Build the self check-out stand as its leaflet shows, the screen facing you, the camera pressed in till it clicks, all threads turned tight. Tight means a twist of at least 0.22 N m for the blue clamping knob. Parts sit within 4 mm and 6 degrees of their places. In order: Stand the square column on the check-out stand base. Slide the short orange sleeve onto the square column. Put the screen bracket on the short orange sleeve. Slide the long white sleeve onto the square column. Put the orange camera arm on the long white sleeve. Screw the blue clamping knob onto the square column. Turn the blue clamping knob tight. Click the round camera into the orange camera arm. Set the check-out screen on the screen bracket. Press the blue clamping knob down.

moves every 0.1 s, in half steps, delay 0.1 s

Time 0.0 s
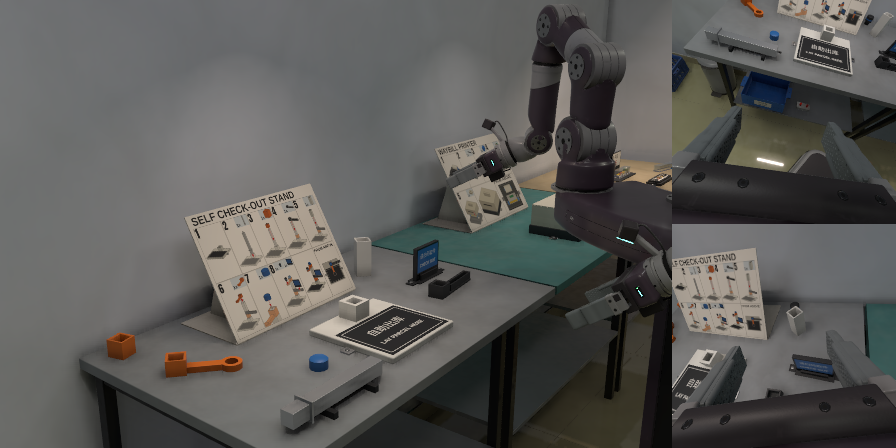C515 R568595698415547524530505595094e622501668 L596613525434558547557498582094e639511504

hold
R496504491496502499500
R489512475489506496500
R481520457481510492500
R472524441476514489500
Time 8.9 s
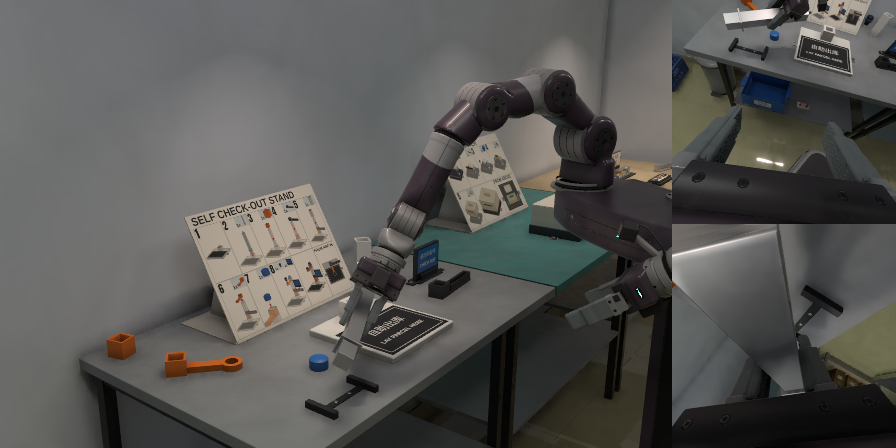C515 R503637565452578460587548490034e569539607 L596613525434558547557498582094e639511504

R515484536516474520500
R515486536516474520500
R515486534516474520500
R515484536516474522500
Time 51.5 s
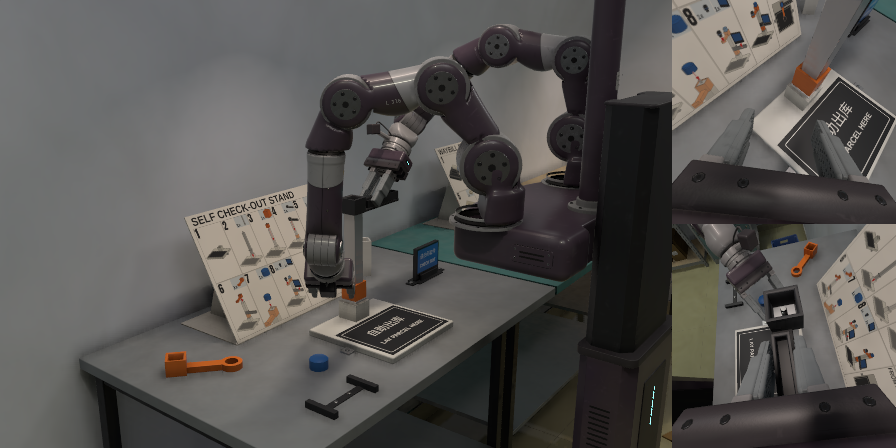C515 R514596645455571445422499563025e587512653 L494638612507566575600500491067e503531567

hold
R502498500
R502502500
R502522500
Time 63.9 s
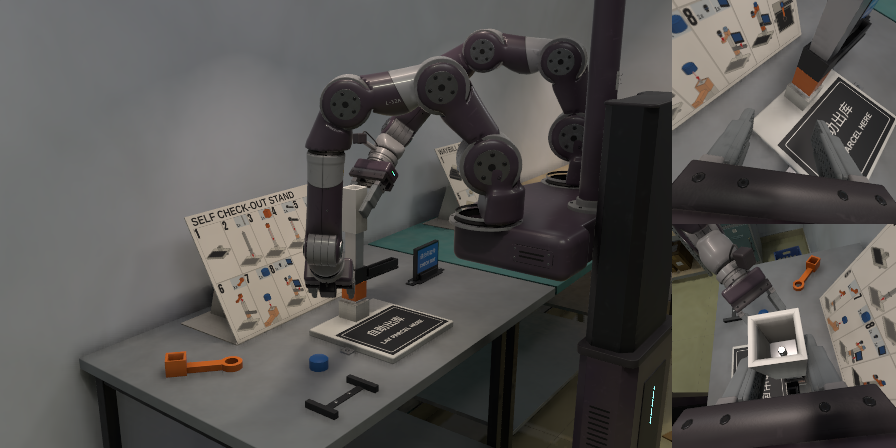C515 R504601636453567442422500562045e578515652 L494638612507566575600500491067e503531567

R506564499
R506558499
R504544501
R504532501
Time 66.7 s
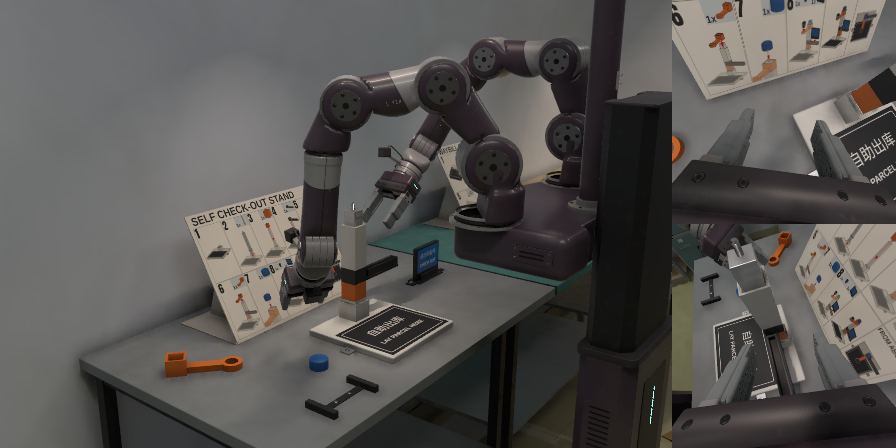C515 R519611660444567451434500575067e586518664 L476640605480571568594494534067e502531564

R543500587500526500500 L453506480495466495500
R542500581500526498500 L453504480495464495500
R533500564500520498500 L452504477495464497500
R525500546502514500500 L454504478495464497500
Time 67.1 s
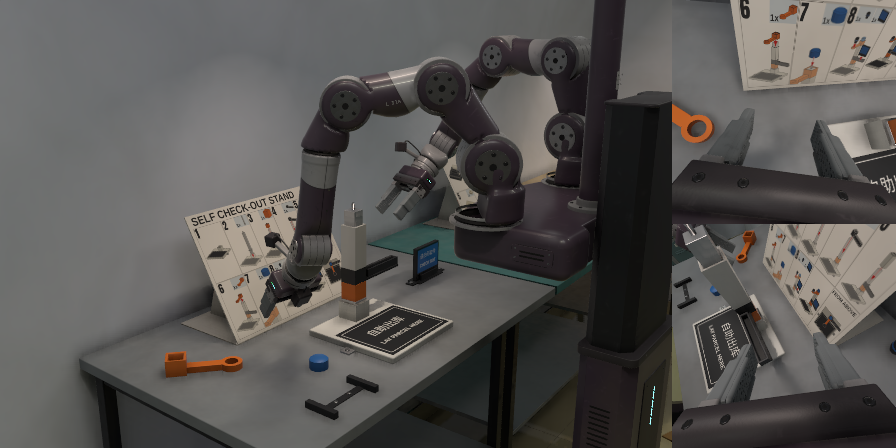C515 R527611679436567462450500586067e593518670 L465642601467574558582492557067e502532565

R515500524502508500500 L454504478495464495500
L454504478493466494500
R502498500 L452504477493466496500
L454504478495464497500
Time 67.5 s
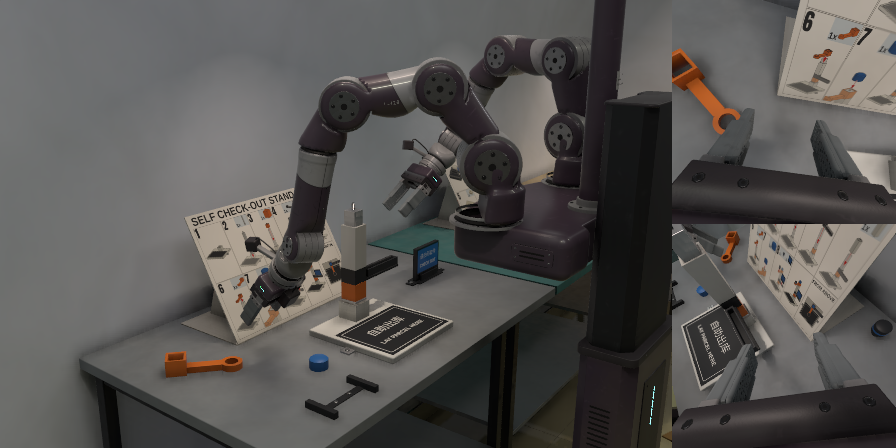C515 R531611685433567467456500590067e595518672 L455643596456578545564491577067e502532567

L454504478495464495500
L454504476493464494500
L454504476493464496500
L458504477495466497500
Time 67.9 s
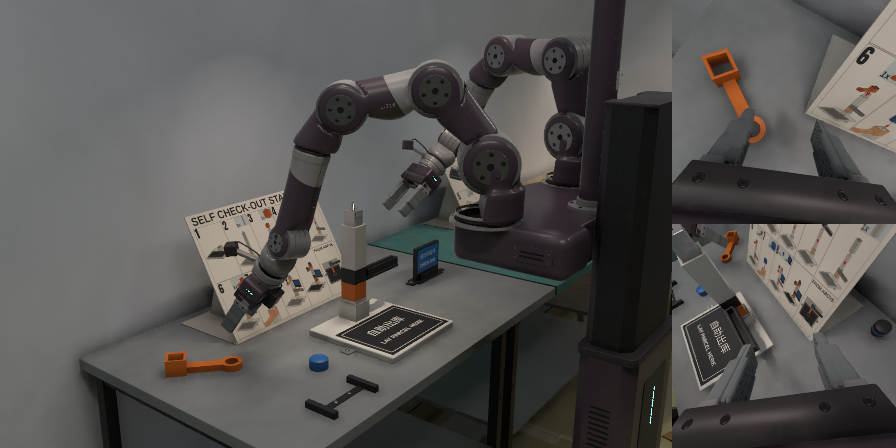C515 R531611685433567467456500590067e595518672 L444645591450581529541492591067e501534570

L460502479495468497500
L461502479495470497500
L465504482495472495500
L469502483497472495500
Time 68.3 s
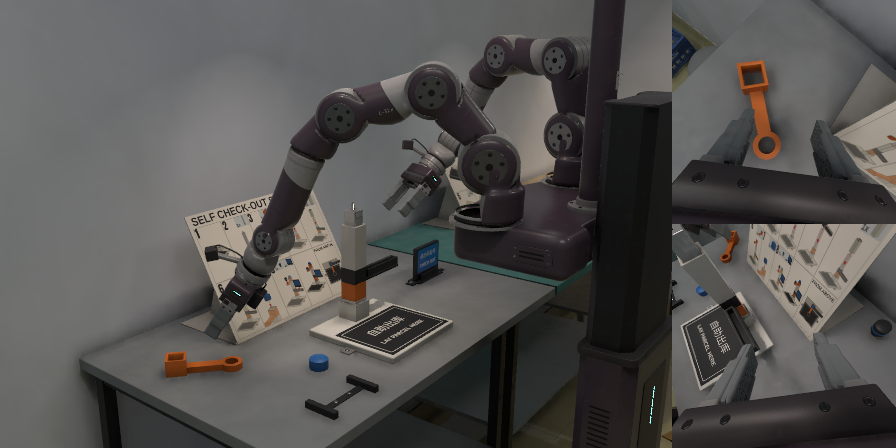C515 R530611685433567467456500590067e595518672 L434646586447584514517495598067e502539572

L471498482497472497500
L466498478495472497500
L462502477495470497500
L467502481495474497500e477530509
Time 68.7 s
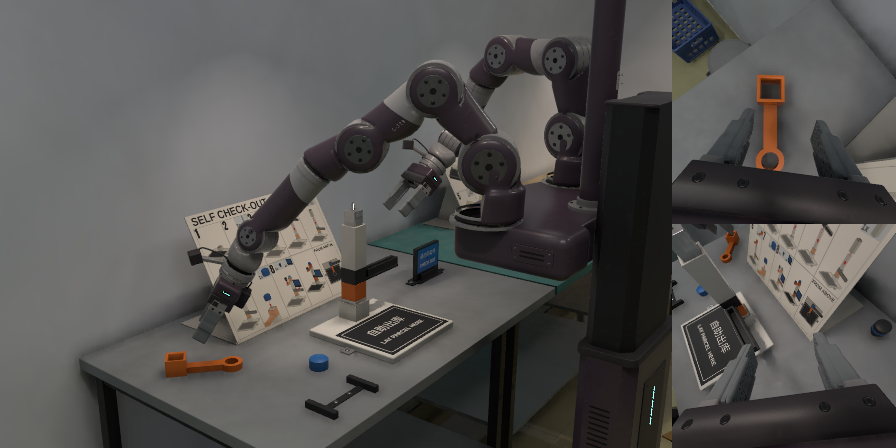C515 R531611685433567467456500590067e595518672 L427647583449586501496497600067e509553572

L476500487496480499500e479518510
L490498492498488500500
hold
hold
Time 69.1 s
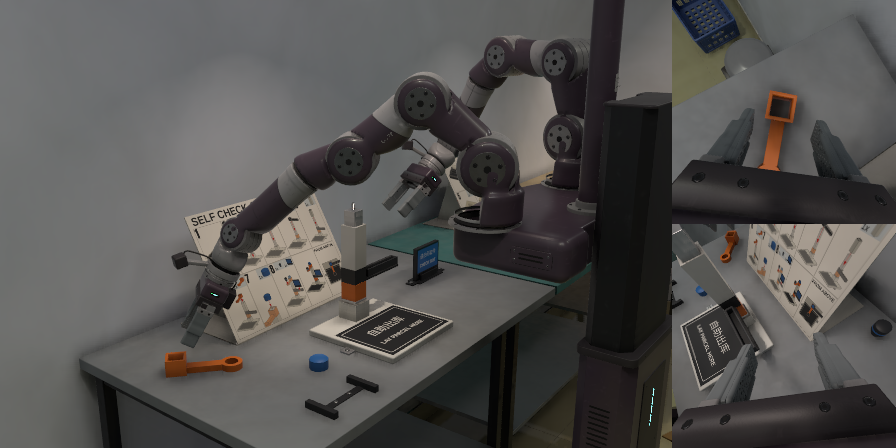C515 R530611685433567467456500590067e596518671 L421648580451587491481499598067e505557573

L502498500
L500500500
L495512497498502502500
L490526492e478514497
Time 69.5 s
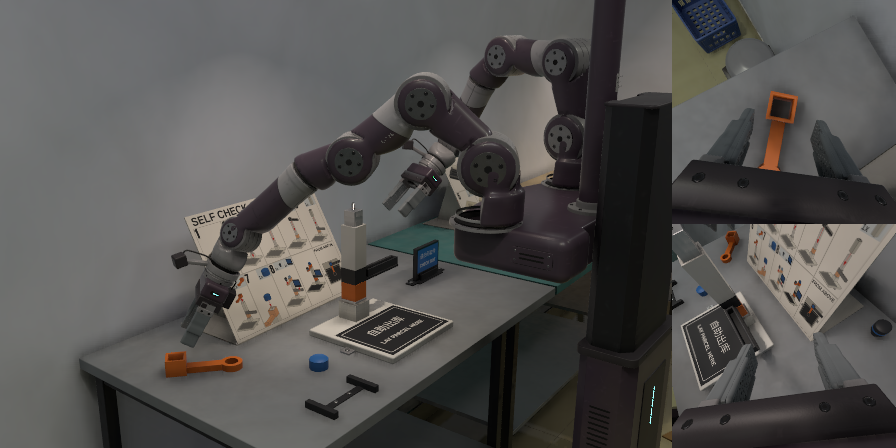C515 R531611685433567467456500590067e596518672 L421648580451587491481500598067e505557573

Re497500503 L484538488500502500500e468520497
L478544489502504500500
L477544491
L481534494
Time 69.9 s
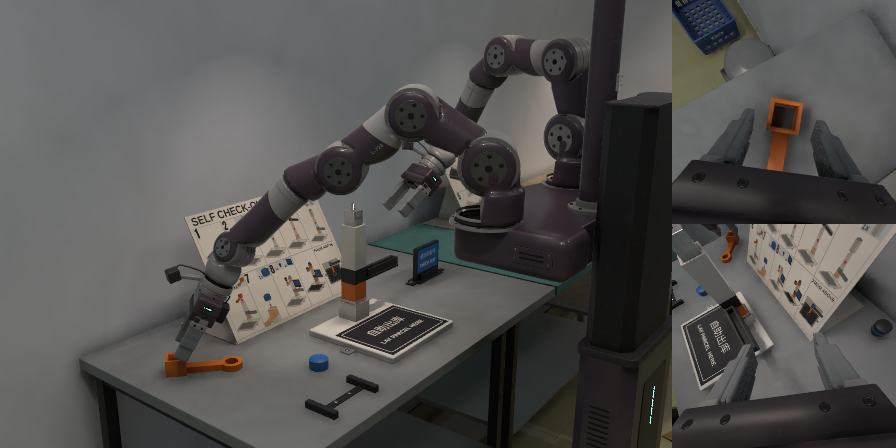C515 R531611685433567467456500590067e595518672 L417656578451587491483500598067e499563573

L484528497
Re497502503 L488520497e483520502
L494510499
L500502500
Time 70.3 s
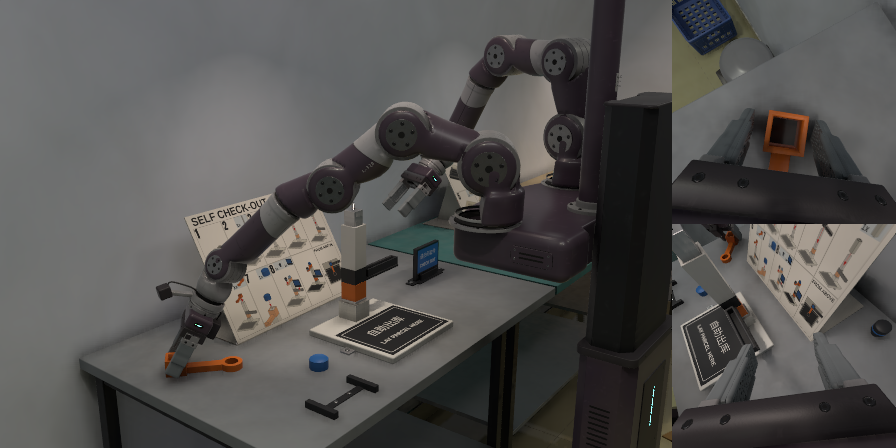C515 R531611685433567467456500590067e595517672 L413663577451587492483500599067e496570572

hold
L502496500500500500460
L502498500500500500460
L502498500500500500460
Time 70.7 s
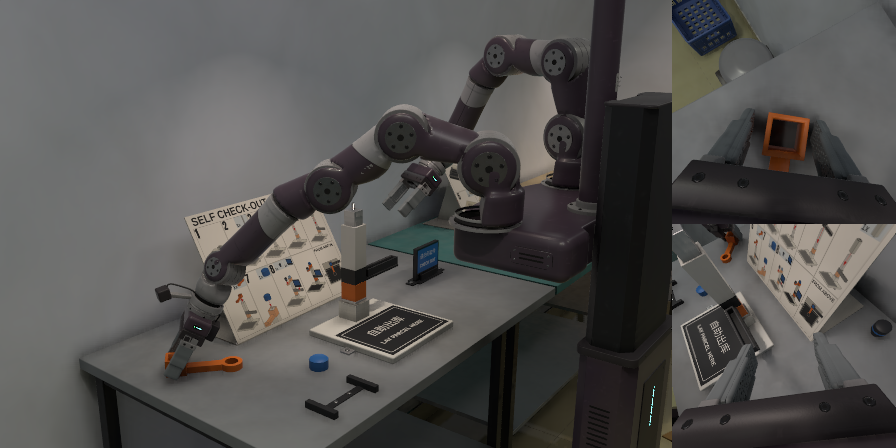C515 R531611685433567467456500590067e595517672 L413664577451587492483500599053e495570572

L502498498500500500490
L502498498500500502490
L502498498500500502490
hold
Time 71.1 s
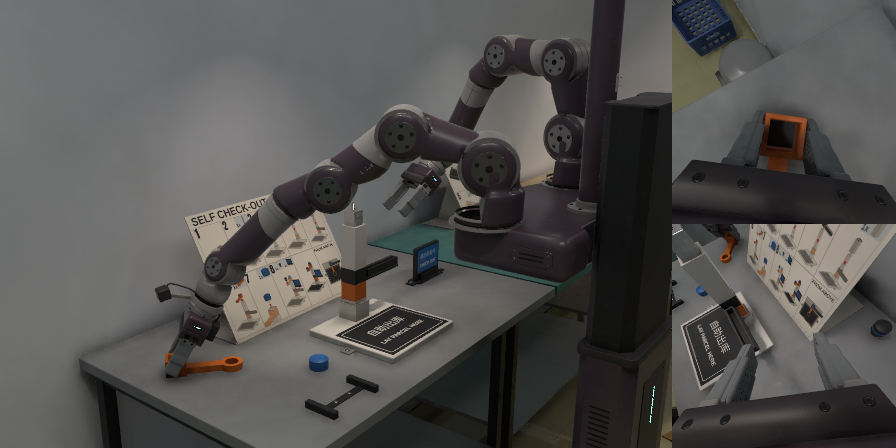C515 R530611685433567467456500590067e595517672 L413664577450586492483500599044e495570572

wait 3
L504476501
L508450502
L520432511500504500500
L542430521498508498500
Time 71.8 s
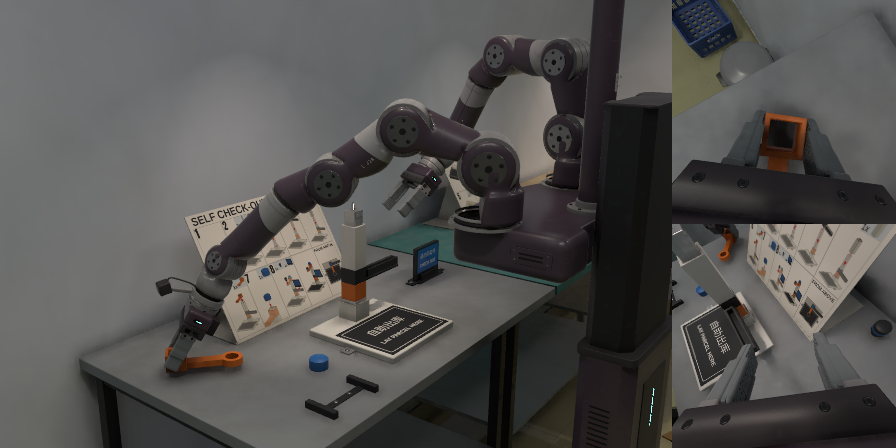C515 R530611685433567467456500590067e595517672 L413659577450586492483500599044e496565572

L565432532498512498500
L579436540500514498500
L585440543500516498500
L585440543500516498500
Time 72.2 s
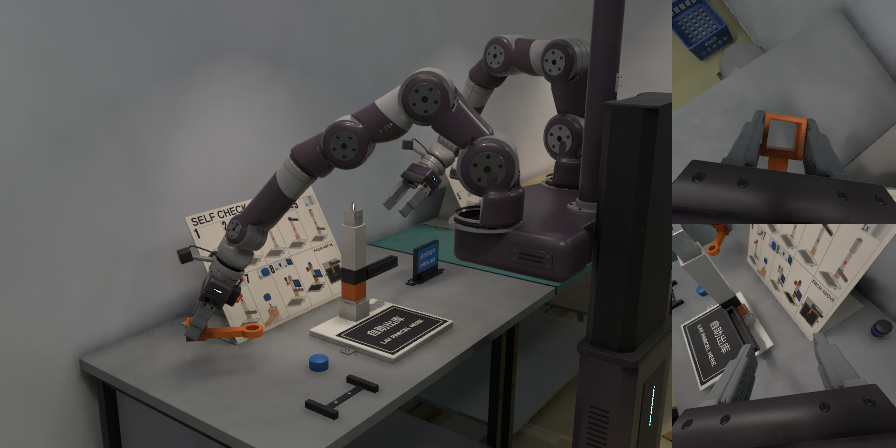C515 R530611685433567467455500590067e595517672 L426645583449586495491500600044e505548574

L585440543500516498500
L585442543500516498500
Re500500498 L585442543500518498500e554428507
L585442543500518498500
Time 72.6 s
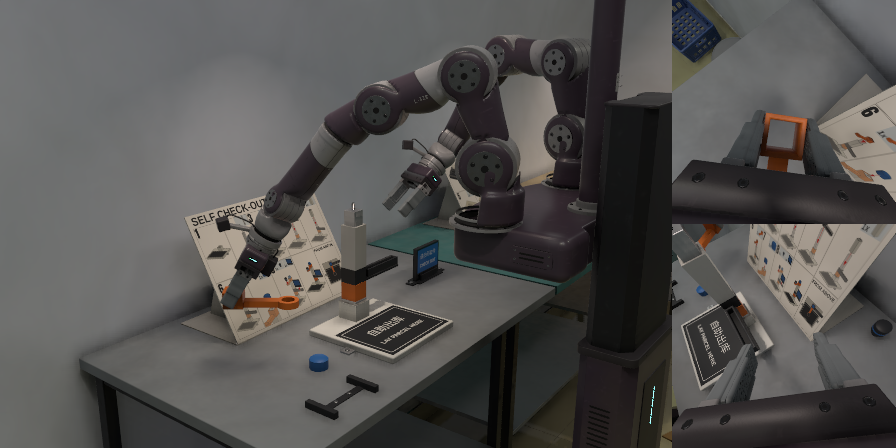C515 R531611685433567467455500590067e595518672 L444632592449586502503500600044e520533576

L585442543500516498500
L585444543500516498500
L584442545501516496500
L585444543501516496500
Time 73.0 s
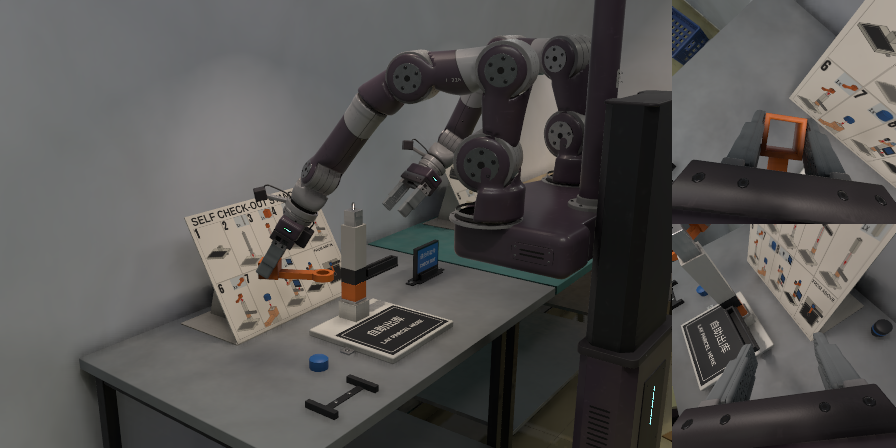C515 R531611685433567467455500590067e595518672 L462619601449586508516500599044e535520576

L585442543500518498500
L584442545500520498500
L579436550502520500500
L581438550502522498500
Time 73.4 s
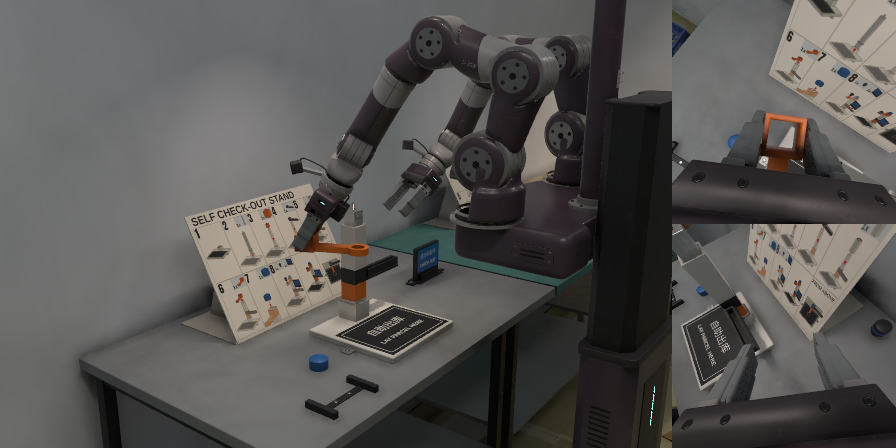C515 R531611685433567467456500590067e595518672 L480608610452587514529501596044e545505576

L585444551500526498500
L587448552500530498500
L585452551500532498500
L584456549500532498500
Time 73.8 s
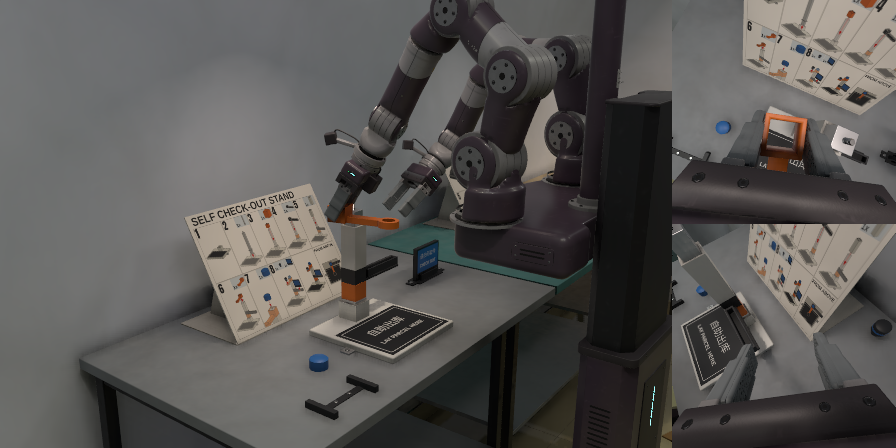C515 R531611685433567467456500590067e595518672 L498595621455586523546501589044e553492574

L567464541500526498500
L549474529500520498500
L525486516
hold
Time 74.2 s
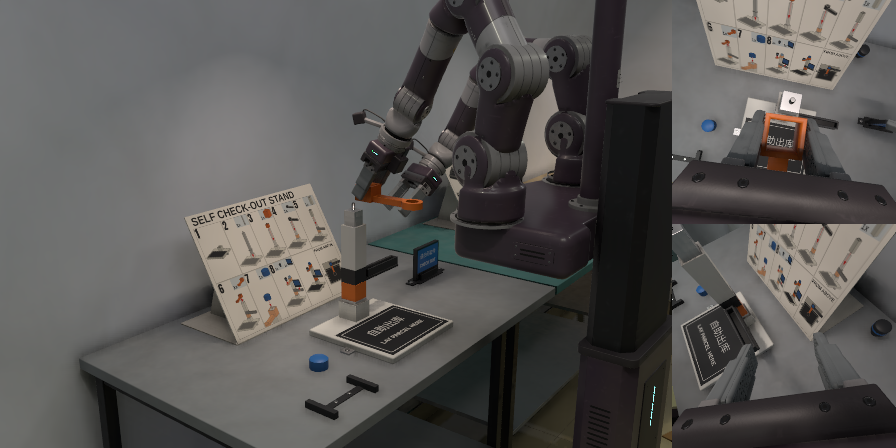C515 R531611686433567467456500590067e595518672 L513588630460587530562501579044e558485572

L502498500
hold
L500498500
L485500511
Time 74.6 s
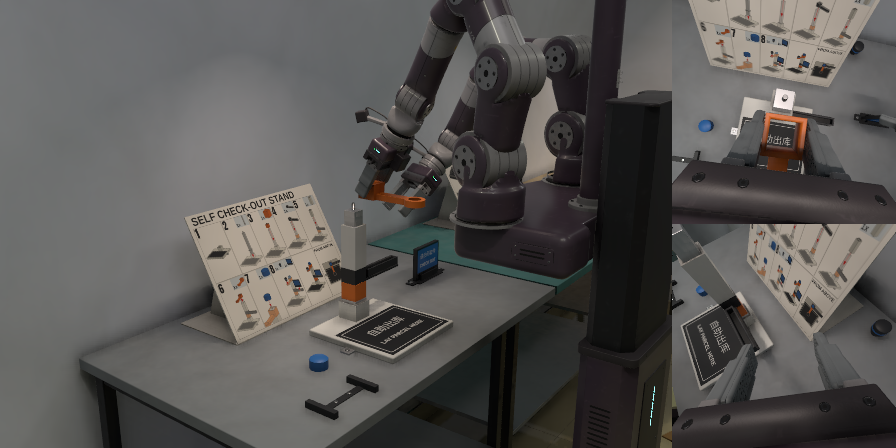C515 R531611686433567467456500590067e595518672 L513587631461587531563500578044e558485573

L468504524502502498500
L458508532
L458512532502502500500
L473520519
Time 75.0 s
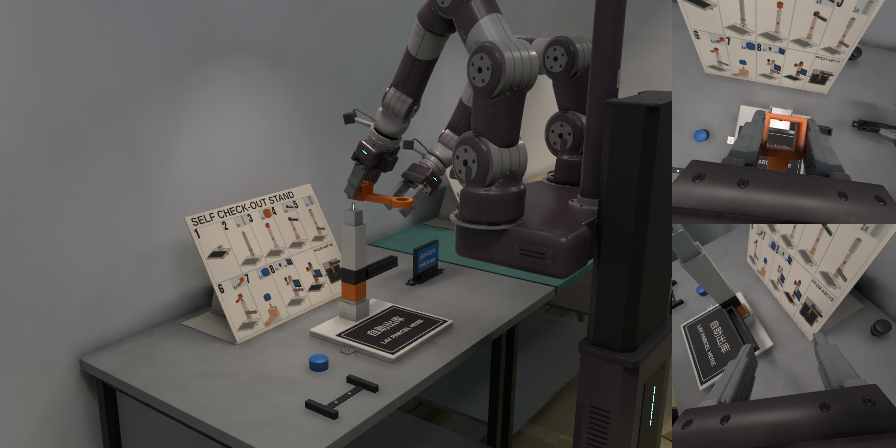C515 R531611686433567467456500590067e595518672 L506589637462587532564499577044e553486579

L490528506
L500526498
L503522497
L501518496
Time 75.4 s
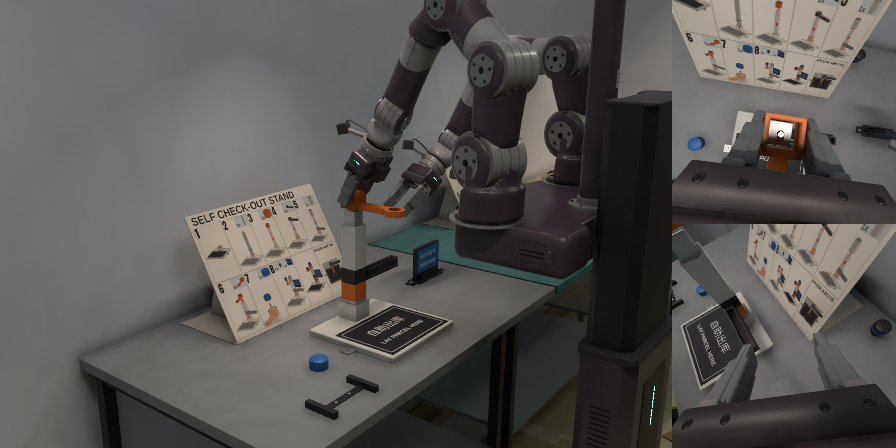C515 R531611685433567467456500590067e595518672 L504595638462587533564499577044e550491582

L500516498
L500510498
hold
hold
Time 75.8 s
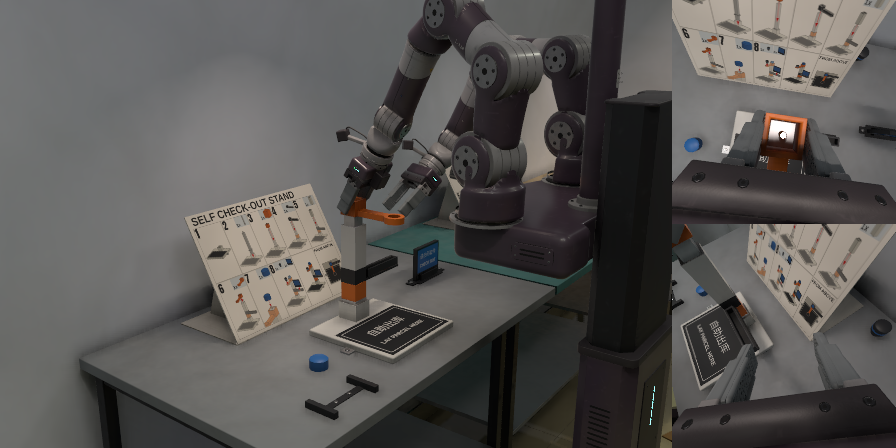C515 R531611686433567467456500590067e595518672 L504598638462587533564499577044e550494583

hold
L502498498
L502506498
L500518498
L502524498
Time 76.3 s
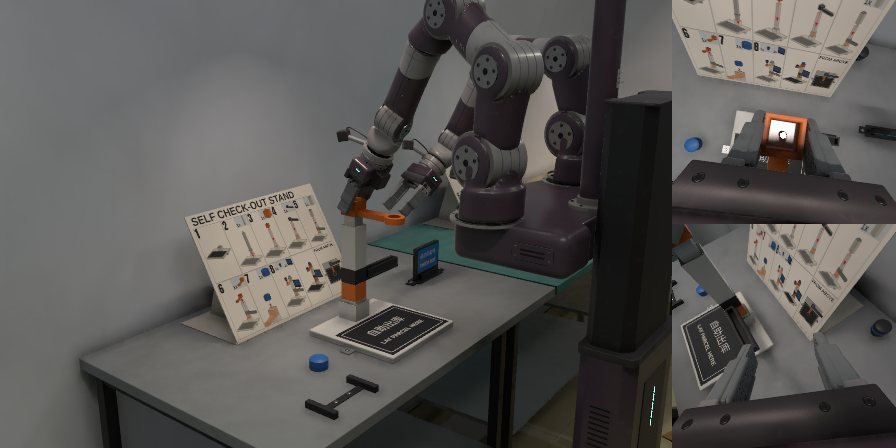C515 R531611686433567467456500590067e595518672 L504599638462587533564499577044e550495583

L502520498
L503516497
L500514498
L500510498
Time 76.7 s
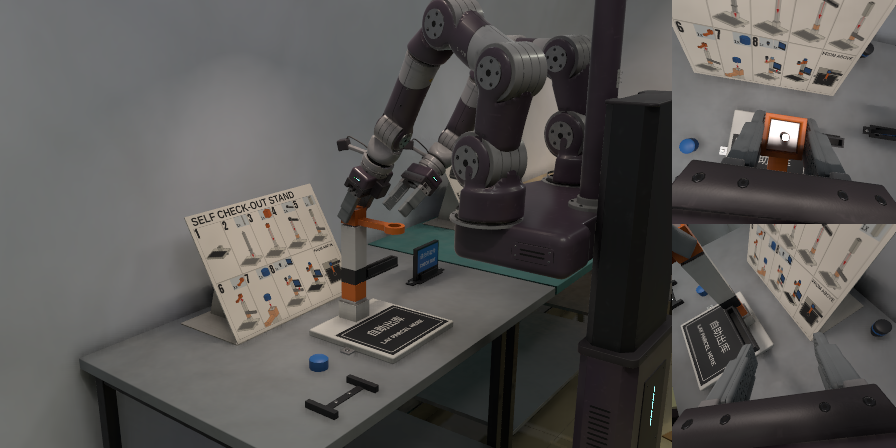C515 R531611686433567467456500590067e595518672 L504604638462587533564499577044e550499583

L503508497
hold
hold
L500504498500500500523
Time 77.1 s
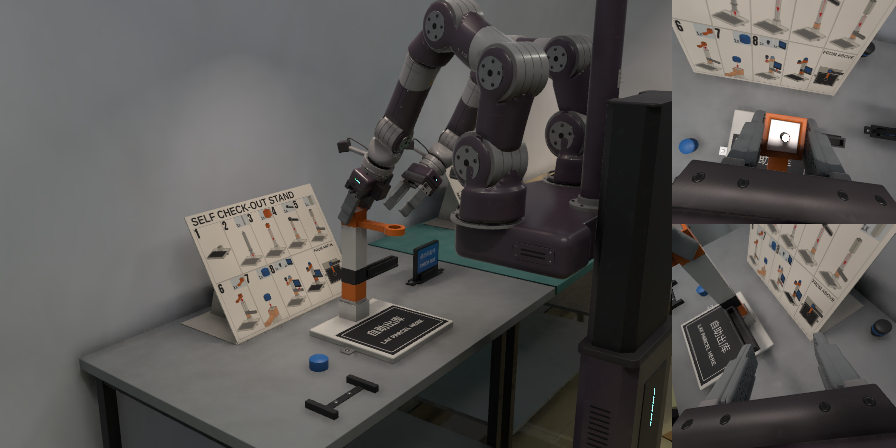C515 R531611685433567467456500590067e595518672 L504604638462586533564499577044e550500583

L500500498
hold
hold
hold
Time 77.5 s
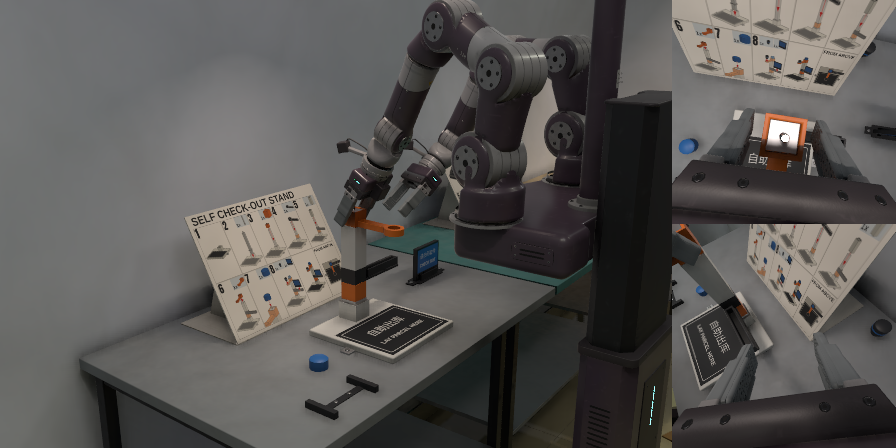C515 R531611686433567467456500590067e595518672 L504605638462587532564500577067e550500583

hold
hold
L500498498
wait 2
L510480490
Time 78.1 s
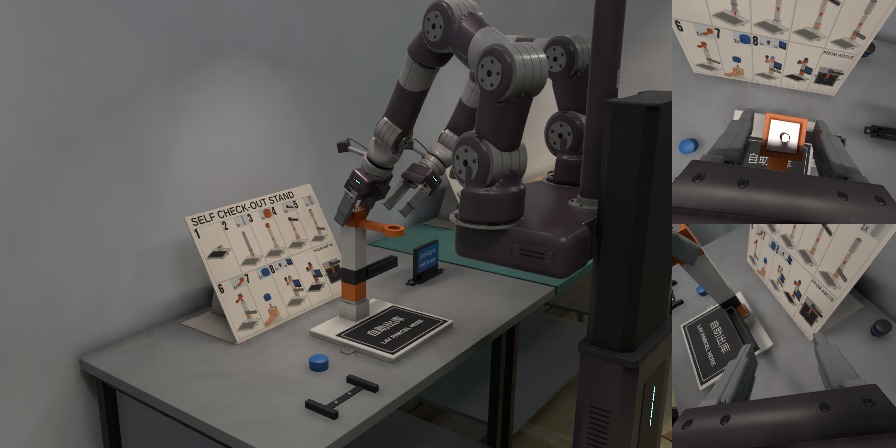C515 R531611686433567467456500590067e595518672 L504604638462587533564499577067e550500583

L518460481
L520448472498502500500
L516448463496508499500
L498466444491516496500
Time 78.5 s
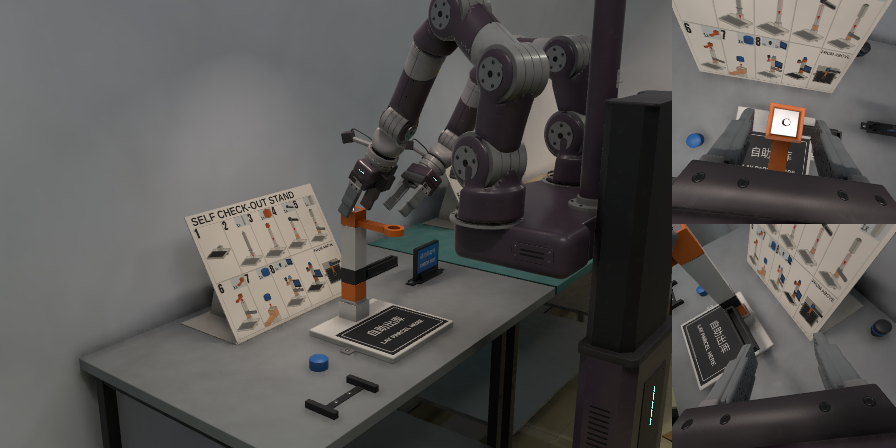C515 R531611686433567467456500590067e595518672 L507597635462587532564500576067e553493579

L480490430487524495500
L472518429485530495500
L474540433483532494500
L477556438483530494500
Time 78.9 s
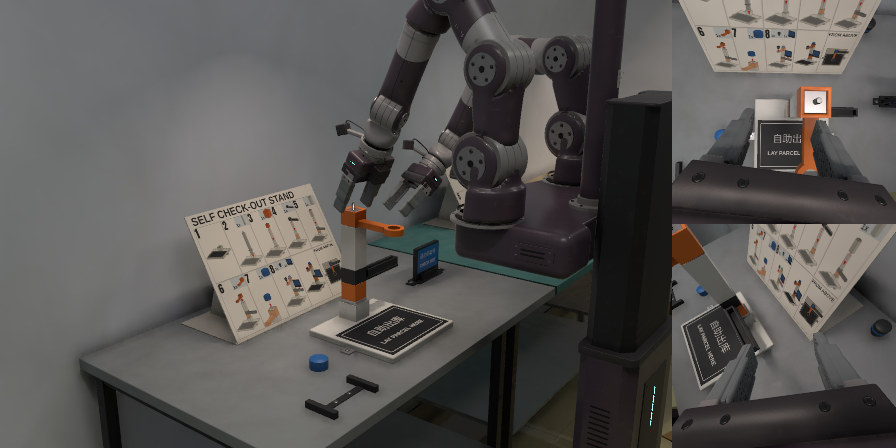C515 R531611686433567467456500590067e595518672 L504594622470590531576503564067e548484577

L480566442483530494500
L481570445483532494500
L481568447483530494500
L479568446485530495500
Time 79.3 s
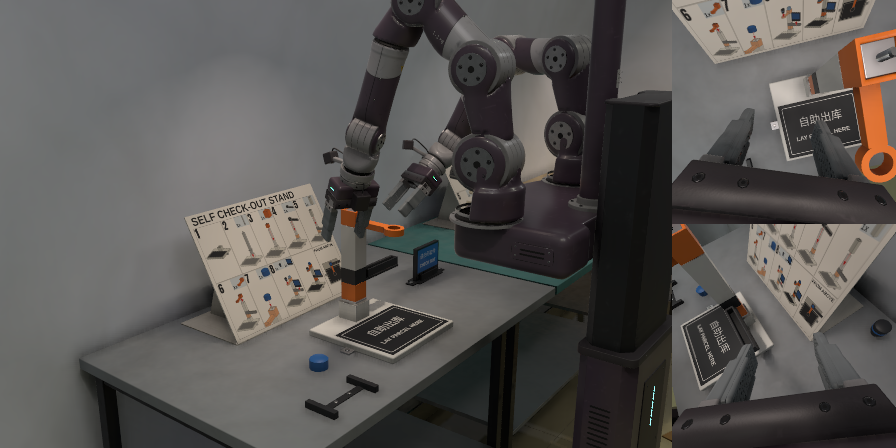C515 R531611686433567467456500590067e595518672 L499608610482595526590506544067e534490580

L479570444484532497500
L479570444482532496500
L481568445482530496500
L479568444482530496500
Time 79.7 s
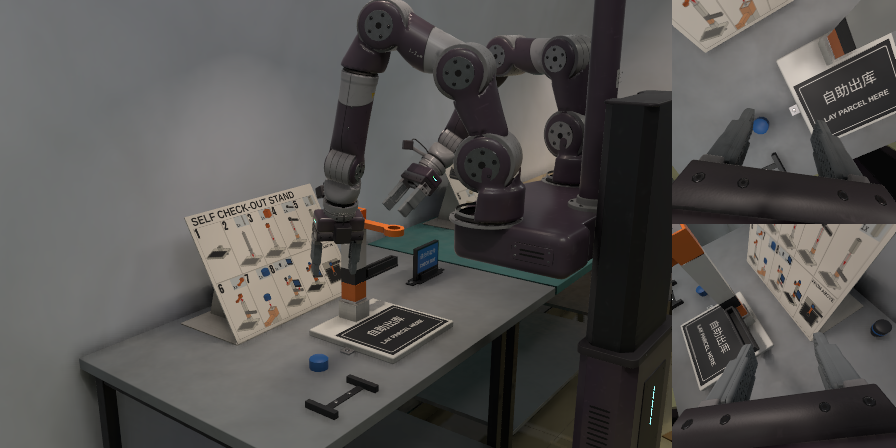C515 R531611685433567467456500590067e595518672 L494624598491598517598505521067e518501580

L479568446484530497500
L479566446485530495500
L480562449485528495500
L482550459486524497500
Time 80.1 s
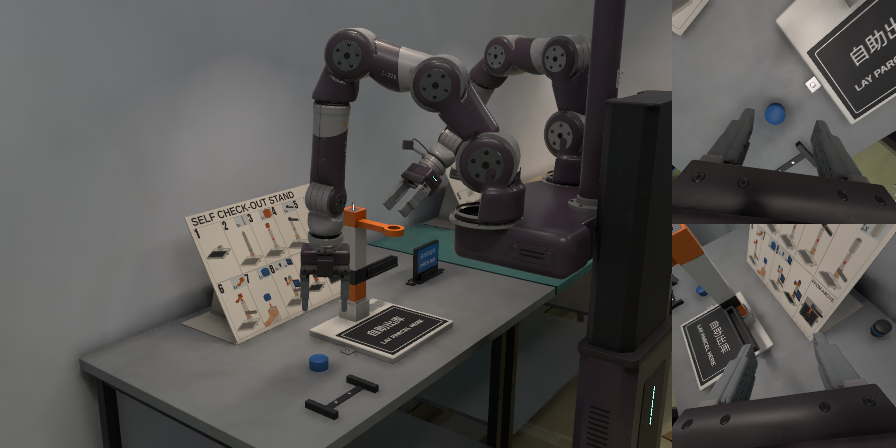C515 R531611685433567467456500590067e595518672 L490639587498600507600502498067e503513578

L488536471490518500500
L496518483
L499504494498502502500
hold
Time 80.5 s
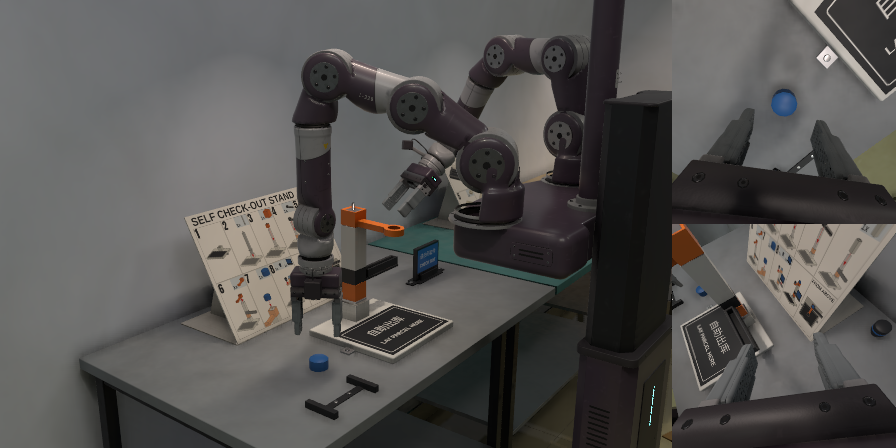C515 R530611685433567467456500590067e595518672 L487648580501600501599499485067e495521577

hold
L500514502
L502532502
L504546501
